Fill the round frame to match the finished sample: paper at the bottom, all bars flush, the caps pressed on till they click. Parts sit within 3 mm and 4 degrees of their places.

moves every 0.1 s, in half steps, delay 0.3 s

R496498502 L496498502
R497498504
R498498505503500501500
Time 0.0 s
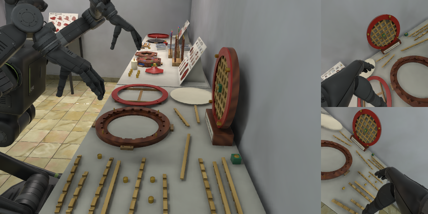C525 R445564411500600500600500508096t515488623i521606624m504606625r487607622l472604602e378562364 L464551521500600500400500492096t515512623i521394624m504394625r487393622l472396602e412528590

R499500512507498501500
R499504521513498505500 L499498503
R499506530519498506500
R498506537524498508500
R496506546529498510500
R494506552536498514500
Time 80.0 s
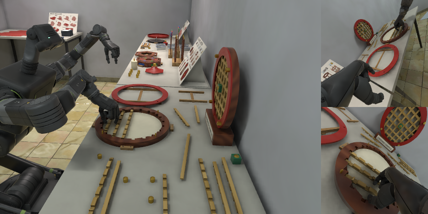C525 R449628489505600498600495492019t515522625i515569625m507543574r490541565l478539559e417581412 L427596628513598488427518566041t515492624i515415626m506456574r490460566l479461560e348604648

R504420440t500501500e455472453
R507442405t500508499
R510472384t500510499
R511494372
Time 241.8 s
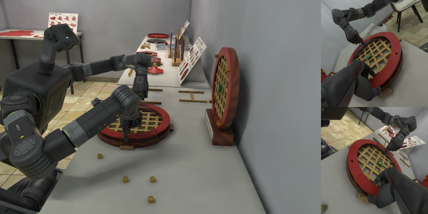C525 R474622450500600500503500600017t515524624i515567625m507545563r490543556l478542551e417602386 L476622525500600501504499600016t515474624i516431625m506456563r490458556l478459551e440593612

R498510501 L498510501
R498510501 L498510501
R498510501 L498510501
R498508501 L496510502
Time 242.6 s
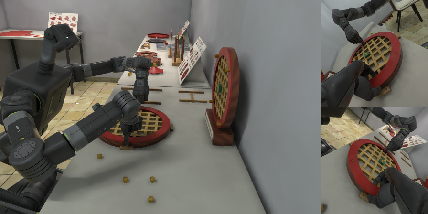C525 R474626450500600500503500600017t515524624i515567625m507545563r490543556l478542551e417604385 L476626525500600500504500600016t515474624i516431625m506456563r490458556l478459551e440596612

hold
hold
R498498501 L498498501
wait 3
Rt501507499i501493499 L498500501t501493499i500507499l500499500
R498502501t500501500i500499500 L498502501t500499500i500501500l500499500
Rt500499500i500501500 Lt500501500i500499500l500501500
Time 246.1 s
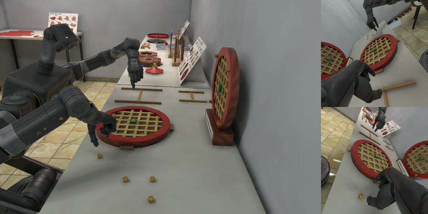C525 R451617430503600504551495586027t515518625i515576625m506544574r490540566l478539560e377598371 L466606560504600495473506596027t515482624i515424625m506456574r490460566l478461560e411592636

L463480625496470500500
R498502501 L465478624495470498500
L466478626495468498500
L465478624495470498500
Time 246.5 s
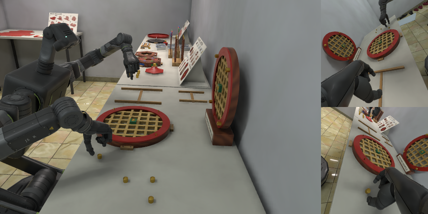C525 R450623429503600504553495584027t515518625i515576625m506544574r490540566l478539560e373598370 L459603584507599492454511588027t515482624i515424625m506456574r490460566l478461560e390595644

L465478624495470498500e431518505
L466478617495472498500
L472482596497474499500
L479484571497482499500
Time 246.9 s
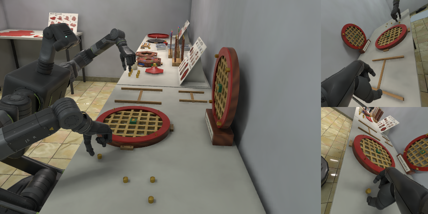C525 R450623429503600504553495584027t515518625i515576625m506544574r490540566l478539560e373598370 L453599607511599489437515577027t515482624i515424625m506456574r490460566l478461560e373598646

L485490543500488500500
L494494523500494500500
hold
R499498498 L498498501
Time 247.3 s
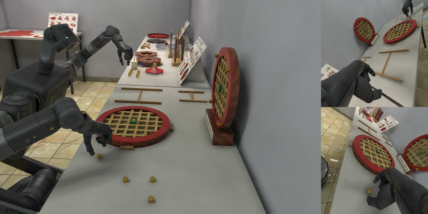C525 R450623429503600504553495584027t515518625i515576625m506544574r490540566l478539560e373598370 L448596623513598489427517567027t515482624i515424625m506456574r490460566l478461560e366600645

hold
hold
hold
hold
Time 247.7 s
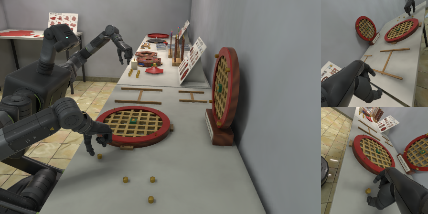C525 R450623429503600504553495584027t515518625i515576625m506544574r490540566l478539560e373598370 L448596624513599489427517566027t515482624i515424625m506456574r490460566l478461560e366600645

hold
R499500498 L499496498
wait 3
R500512500500498500500t501502500i500498500
R503526501t501506500i500495500
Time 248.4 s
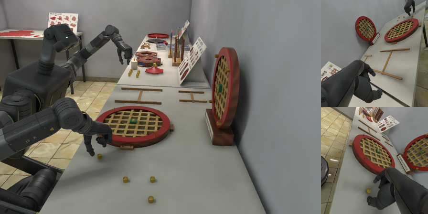C525 R450623429503600504553495584027t515518625i515576625m506544574r490540566l478539560e373598370 L448596624513599489427517566027t515482624i515424625m506456574r490460566l478461560e366599645

R503534501t500506500
R500528500t500505500i500495500
R497516499t500505500i500495500 L497498499
R497508499t500505500i500495500
Rt500505500i500495500
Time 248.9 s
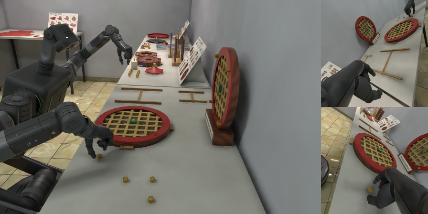C525 R451628429502600504553495585020t515523625i515572626m506544574r490540566l478539560e372599370 L448596624513599489427517566027t515482624i515424625m506456574r490460566l478461560e366599645

Rt500505500i500495500
Rt500505500i500494500
Rt500505500i500494500
Rt499505500i500494500
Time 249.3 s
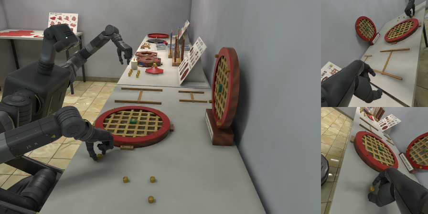C525 R451630429503600504553495585011t515529625i516566626m506544574r490540566l478539560e372599370 L448596623513599489427517566027t515482624i515424625m506456574r490460566l478461560e366599645

Rt500505500i501494500
Rt500504498i501495498m500500499
Rt501508497i501491497m500500497r500501498l501501498
Rt501511496i501490496r500500497
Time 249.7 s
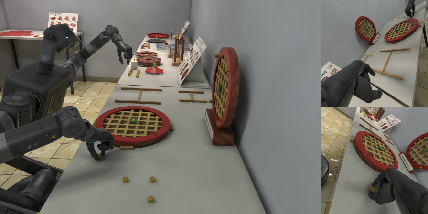C525 R451630429503600504553495585005t515533625i515561626m506544574r490540566l478539560e372599370 L448596623513599489427517566027t515482624i515424625m506456574r490460566l478461560e366599645

Rm500500497l501501497
Rt501511497i502490497m500500497r500500497
R498486501m500500497r500500497l501500498
R498462501m500500497l500500498
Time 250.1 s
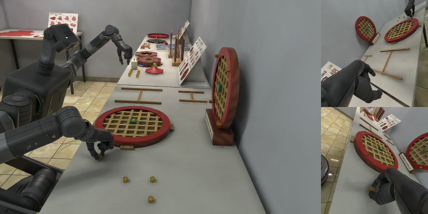C525 R451630429503600504553495585003t515534624i516559626m506544572r490540564l479540558e372599370 L448596623513599489427517566027t515482624i515424625m506456574r490460566l478461560e366599645

R497432508500496500500m500500497r500500497l500500498
R496408524500488500500
R495414554500474500500m500500497r500501497l500501498e577496507
R491444587500458500500
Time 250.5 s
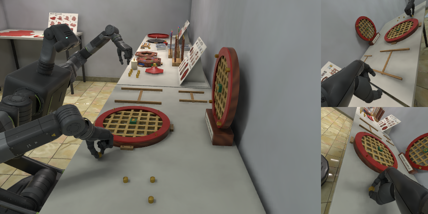C525 R451626429503600504553495585003t515534624i516559626m506544568r490540561l479540555e374599370 L448596623513599489427517566027t515482624i515424625m506456574r490460566l478461560e366599645

R488478611500448500500m500500497r500501498l500501498
R487496622500442500500
R490508607500450500500
R491526578500462500500t502510497m500501498r500501499l500501499
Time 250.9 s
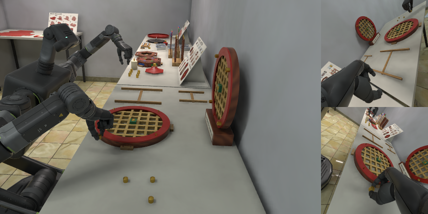C525 R449612441502600505535495594003t515534624i516559626m506544565r490541558l478541553e391598373 L448596623513599489427517566027t515482624i515424625m506456574r490460566l478461560e366599645

R494534543500478500500
R495526516 L496496497
R497514504r499501499e496498497
Re494496496
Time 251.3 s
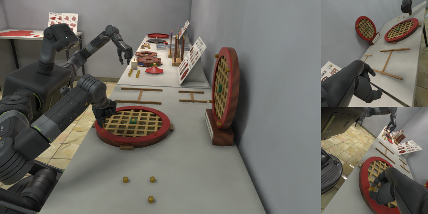C525 R448616460500600504505496600003t515534624i516559626m506545563r490541557l478542551e406601379 L448596624513599489427517566027t515482624i515424625m506456574r490460566l478461560e366599645

R499502498
hold
hold
hold
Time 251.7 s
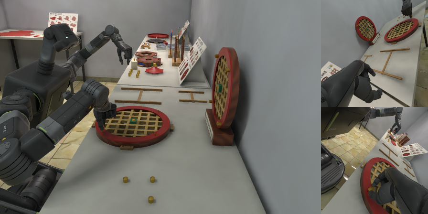C525 R447619461500600505503495600003t516534624i516559626m506545562r490542556l478542551e406601379 L448596624513599489427517566027t515482624i515424625m506456574r490460566l478461560e366599645

hold
R499500498
R498502496
R498504496
R499506498
R497508499
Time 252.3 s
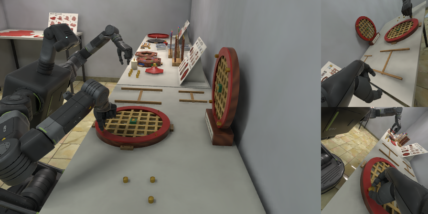C525 R447619461500600505503495600003t516534624i516559626m506545562r489542556l478542551e406601379 L448596624513599489427517566027t515482624i515424625m506456574r490460566l478461560e366599645

R497510499
R497510499
R499508498
R499506498
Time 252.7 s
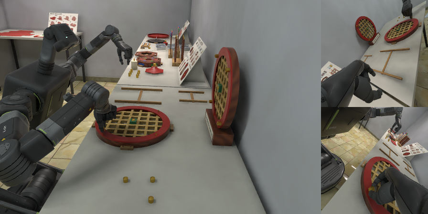C525 R447621461500600505503495600003t516534624i516559626m506545562r489542556l478542551e405602378 L448596624513599489427517566027t515482624i515424625m506456574r490460566l478461560e366599645

hold
hold
hold
Rt500505499i500494499
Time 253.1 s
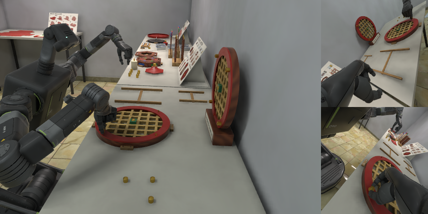C525 R447622461500600505503495600003t516534624i516560626m506545562r489542556l478542551e405602378 L448596624513599489427517566027t515482624i515424625m506456574r490460566l478461560e366599645

Rt501500500i500499500
Rt500499500i500501500
Rt500498500i500501500
Rt500498500i500502500
Rt500497500i500502500
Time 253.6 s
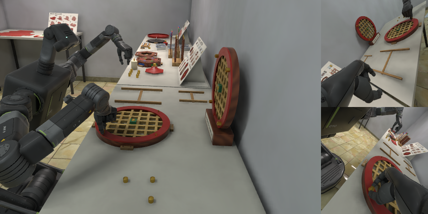C525 R447622461500600505503495600005t517533625i516561626m506545562r489542556l478542551e405602378 L448596624513599489427517566027t515482624i515424625m506456574r490460566l478461560e366599645

Rt499496500i499505499m500499504r500500503l501498502
Ri499503499r500499504l500499503
Rm500499508r500498507l501498505
Rm500500504l500499503
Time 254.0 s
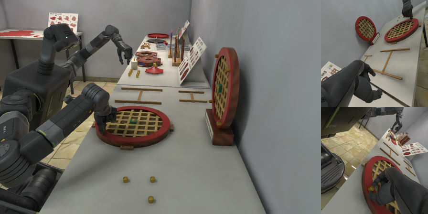C525 R447622461500600505503495600010t516530625i516564626m506545563r489542556l478542551e405602378 L448596624513599489427517566027t515482624i515424625m506456574r490460566l478461560e366599645

Rr500500504
Rm500500502r500500502l500500502
R497496499m500501503r500500502
R497494499m500500502r500500502
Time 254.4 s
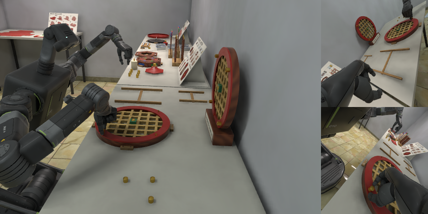C525 R447622461500600505503495600012t516528625i515566625m506544569r490541563l478540556e405602378 L448596624513599489427517566027t515482624i515424625m506456574r490460566l478461560e366599645

R497488499m500500502l501500502
R498476501m500500502
R499472503
R499478503m500500502l500499501
R499490503
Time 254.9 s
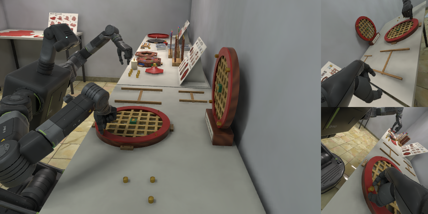C525 R447621461500600505503495600012t516528625i515566625m506544572r490541566l478540558e405602378 L448596624513599489427517566027t515482624i515424625m506456574r490460566l478461560e366599645

hold
hold
hold
Rt499505500i500495500
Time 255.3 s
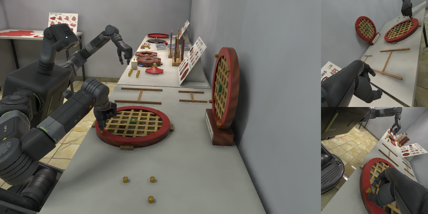C525 R447618462500600505503495600012t516528625i515566625m507544574r490541566l478539560e407601379 L448596624513599489427517566027t515482624i515424625m506456574r490460566l478461560e366599645

hold
Rt500505500i501495500
Rt500505500i501495500
Rt500505500i501495500
Rt500505500i500495500
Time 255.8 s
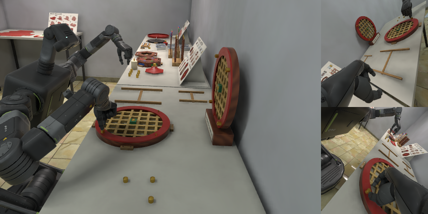C525 R447618462500600505503495600005t515533625i515561625m506544574r490541566l478539560e407601379 L448596624513599489427517566027t515482624i515424625m506456574r490460566l478461560e366599645

Rt500505500i500495500
Rt500505500i500495500
Ri501495500
Rt500506498i501494498m500500499r500500499l501500499
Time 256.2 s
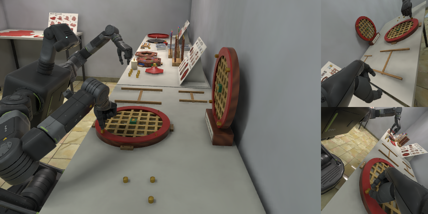C525 R447618462500600505503495600000t515538625i516556626m506544574r490541566l478539560e407601379 L448596624513599489427517566027t515482624i515424625m506456574r490460566l478461560e366599645

R499500498t501509497i502491497m500500497r500500497l501501497
Rt500506498i501495498
R499502498t500503499i499500500m500500497r500500497
R497502499i500501500m500499500r501500500l500500501
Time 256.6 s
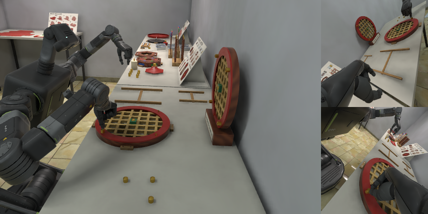C525 R447618462500600505503495600000t515540625i517551625m506544574r490541565l479539559e407601379 L448596624513599489427517566027t515482624i515424625m506456574r490460566l478461560e366599645

R497506499t500503499i500501500m500500502r500500502
R497510499t501506498i501498499m500500502r500500502
R499514498t500504499i500500499
R497514499i500501500m500500501r500500501
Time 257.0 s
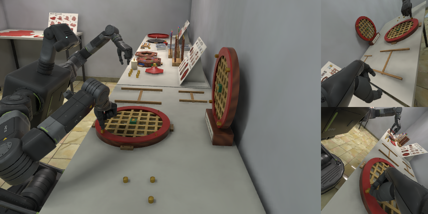C525 R447618462500600505503495600000t515539625i517551625m506543571r490541563l479540557e407601379 L448596624513599489427517566027t515482624i515424625m506456574r490460566l478461560e366599645

R497514499i499500500
R497514499l500500501
Rt501506499i500498500
R499512498501500502500t502512497i502491497m500500497r500500498l501500498
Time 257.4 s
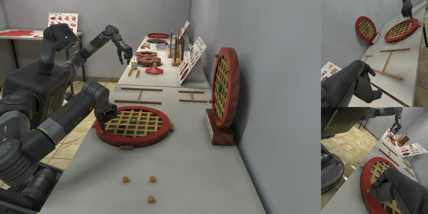C525 R447620462501600505503495600000t514539625i517550625m506544573r490541565l479539558e406602379 L448596624513598489427517566027t515482624i515424625m506456574r490460566l478461560e366599645

Rr500500497
Rm500500497
Rm500500497r500500497l500500498
R497510499m500500497
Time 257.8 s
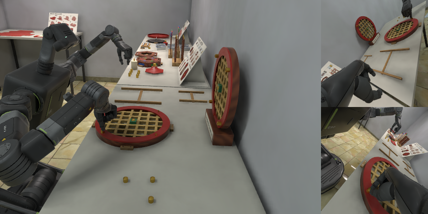C525 R448620462501600505503495600000t514541625i517552626m506544572r490541564l479539558e406602379 L448596624513599489427517566027t515482624i515424625m506456574r490460566l478461560e366599645

R499488494500504500500t501504499i500498499m500500499r500500499
R505466482500512500500t501492500i498512501m500500504r500500502l500500502
R521454452500534500500t500482500i497517500m500500506l501499503
R532458420500556500500t501485500i498519501
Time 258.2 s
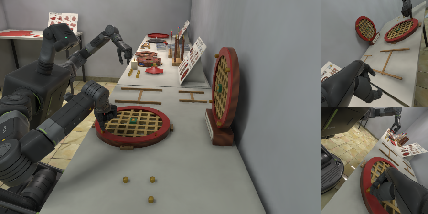C525 R448620461500600505504495600000t515541625i518551626m507544568r490540561l479540555e406602379 L448596624513599489427517566027t515482624i515424625m506456574r490460566l478461560e366599645

R540476400500570500500t500489499i498515499r500500502l500500502
R544488394500574500500i500506499r500500502
R546498395500574500500r500500502l500500501
R546500395500574500500t500499500l500500501
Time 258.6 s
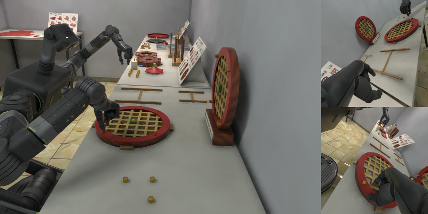C525 R455612446502600505540495591018t515525625i515571626m507544574r490540564l479539558e397599375 L448596624513598489427517566027t515482624i515424625m506456574r490460566l478461560e366599645

R546500395500576500500r500500501
R545498397499574498500
R545498396499576498500
R545500397499574498500
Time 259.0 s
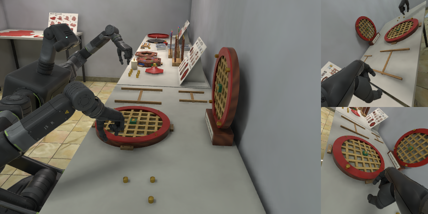C525 R463613429503600504575495566019t515523624i515570626m507544574r490540566l478539560e386599372 L448596623513599489427517566027t515482624i515424625m506456574r490460566l478461560e366599645

R545512397498574501500
R544524405498570501500e502498499
R530542430498552501500
R517552458499532498500
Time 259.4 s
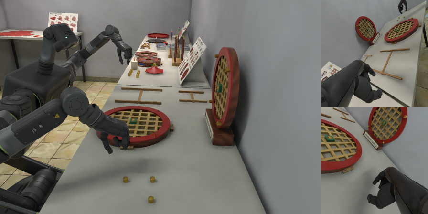C525 R472613409505600502597495522019t515523624i515570626m507544574r490540566l478539560e383599371 L448596623513599489427517566027t515482624i515424625m506456574r490460566l478461560e366599645

R505546484
R501528497
hold
R498504501
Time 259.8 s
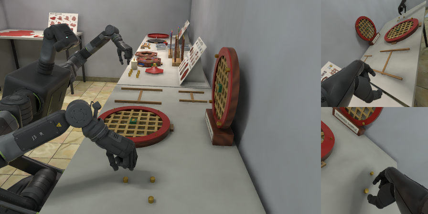C525 R477622399505600501600495497019t515523624i515570626m507544574r490540566l478539560e381599371 L448596623513599489427517566027t515482624i515424625m506456574r490460566l478461560e366599645

hold
hold
hold
R501512502498500501500t500503500i500496500
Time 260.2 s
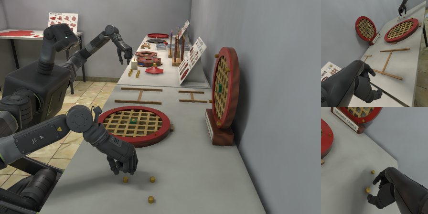C525 R477624399505600501600495497019t515523624i515570626m507544574r490540566l478539560e380599371 L448596623513599489427517566027t515482624i515424625m506456574r490460566l478461560e366599645

R503524505t500505500i500494500
R503532505t500505500
R499526503499500498500t500504500i500494500
R497518499t500504500i500494500
R497508499t500504500i500494500
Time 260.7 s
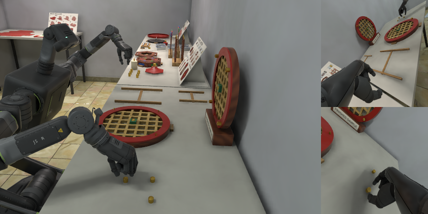C525 R478627400505600500600495497014t515526624i515566626m507544574r490540566l478539560e381600371 L448596623513599489427517566027t515482624i515424625m506456574r490460566l478461560e366599645

Rt500504500i501493500
Rt500504500
Rt500503499i501495498
Rt500507498i501491497m500500498r500500498l501500498
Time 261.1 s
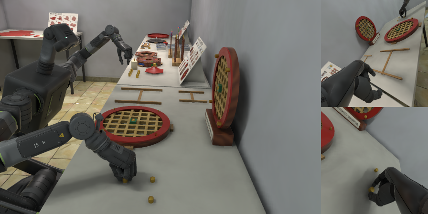C525 R478630400505600499600495497006t515531624i516560626m507544574r490540566l478539560e380600371 L448596623513599489427517566027t515482624i515424625m506456574r490460566l478461560e366599645

Rt501510497i502489496m500500497r500500497
Rm500500497l501500497
Rt501511497m500500497r500500497l501500497
Rt501511497i501489496m500500497r500500497
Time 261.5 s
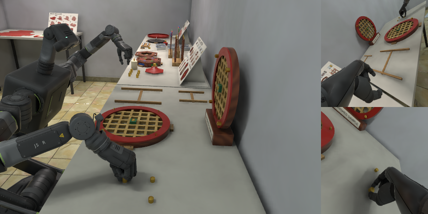C525 R478630400505600499600495497005t515531624i516558626m507544572r490540564l479539558e380600371 L448596623513599489427517566027t515482624i515424625m506456574r490460566l478461560e366599645

Rm500500497r500500497l500500498
R498484501t502511497m500500497r500500497l500500498
R498460501
R496430511i502490497m500500497r500501497l500501498
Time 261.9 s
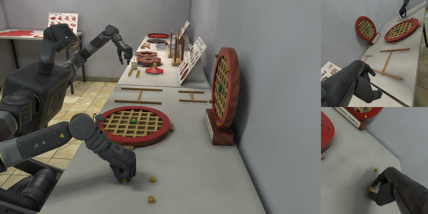C525 R478630400505600499600495497004t515532624i516557626m507544569r490540561l479539555e380600371 L448596623513599489427517566027t515482624i515424625m506456574r490460566l478461560e366599645

R493406526
R486414558m500500497l500501498
R478446591r499501499e547486510
R472478616e547488510
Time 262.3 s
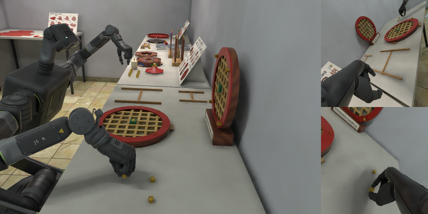C525 R477622401505600499600495497004t515532624i516557626m507544566r491541558l479540553e383599371 L448596623513599489427517566027t515482624i515424625m506456574r490460566l478461560e366599645

R471492621m500501499r499501499l500501499
R471498623
R471498623
R470500624t502511497r500501499l500501500
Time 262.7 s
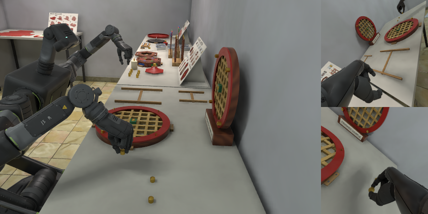C525 R473612419506600499600494497004t515532624i517557626m507544564r490541557l479540552e392597373 L448596623513599489427517566027t515482624i515424625m506456574r490460566l478461560e366600645

R469500622
R470498624e599474556
R471498623
R470498624e599456578
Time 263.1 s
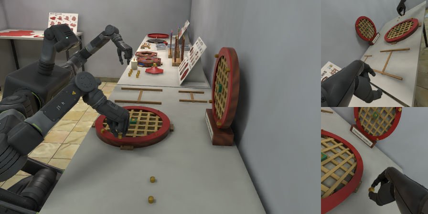C525 R467612442506600499600494497005t515532624i517557626m507545563r490542556l478542551e408595380 L448596624513599489427517566027t515482624i515424625m506456574r490460566l478461560e366600645

R469500622e587438586
R470498624e571410590
R471498621e559404602
R470498620e550406611 Le504504500
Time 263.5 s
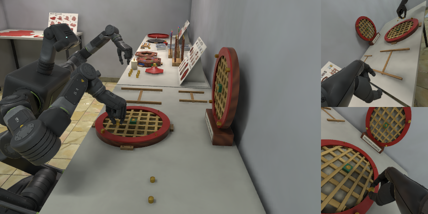C525 R462613466505600499600494497005t515532624i517557626m507545563r490543556l478542551e426587394 L448596624513599489427517566027t515482624i515424625m506456574r490460566l478461560e366599645

R471498621e549428623
R469500622t503511497e538430631
R471498621e527438632
R473510604500500500500e518454618
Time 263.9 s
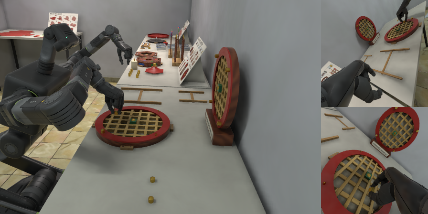C525 R456613490505600499600495497005t515532624i517557626m507545563r490543556l478542551e436569415 L448596624513599489427517566027t515482624i515424625m506456574r490460566l478461560e366600645

R480526577e522492590
R488534544e517506556
R495528516e512514525
R496514502
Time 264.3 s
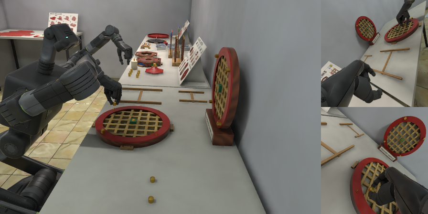C525 R450614512505600498600495497005t517532624i517557626m507545563r490543556l478542551e440561438 L448596624513599489427517566027t515482624i515424625m506456574r490460566l478461560e366599645

R496506497
hold
hold
hold
